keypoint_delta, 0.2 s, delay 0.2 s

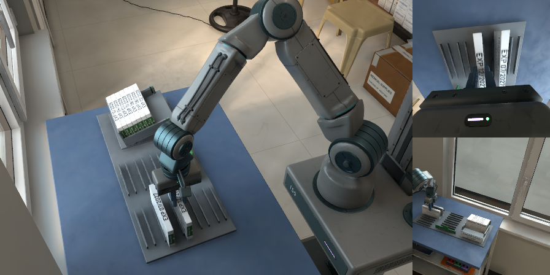R -75 889 645, 0 100 1, -93 0 -38, 15. Base. Camera 976, 0 71 70, 100 0 0

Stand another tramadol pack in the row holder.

R494432526495499498503499501 B500500500
